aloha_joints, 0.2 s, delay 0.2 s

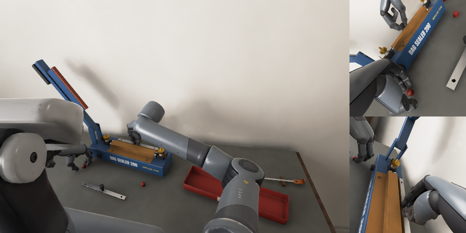R joints 69 28 -61 95 57 -62 26, 592 125 90, 4 4 -100, 62 78 5, 0, tips 17 40 123, 24 56 124, 6 56 125, -14 43 57. L joints -12 61 9 132 64 -65 -5, 476 326 31, 9 4 -99, -83 55 -5, 28, tips 17 -22 124, 25 -67 125, 6 -66 124, -13 -40 66. Torso joints 534. Camera -59 -194 673, 82 19 -55, 22 -98 -2
[-0.209, 1.065, 0.149, 2.301, 1.120, -1.138, -0.089, 0.29, 0.017, -0.022, 0.124, 0.025, -0.067, 0.125, 0.006, -0.066, 0.124, -0.013, -0.040, 0.066, 1.210, 0.495, -1.056, 1.652, 1.003, -1.090, 0.459, 0.00, 0.017, 0.040, 0.123, 0.024, 0.056, 0.124, 0.006, 0.056, 0.125, -0.014, 0.043, 0.057, 0.534]

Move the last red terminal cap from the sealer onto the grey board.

[-0.111, 1.141, 0.277, 2.319, 1.279, -1.273, -0.030, 0.12, 0.017, -0.031, 0.124, 0.025, -0.061, 0.125, 0.006, -0.059, 0.125, -0.013, -0.040, 0.067, 1.194, 0.484, -1.073, 1.631, 1.001, -1.071, 0.450, 0.00, 0.020, 0.063, 0.113, 0.023, 0.044, 0.120, 0.006, 0.044, 0.119, -0.013, 0.043, 0.056, 0.533]
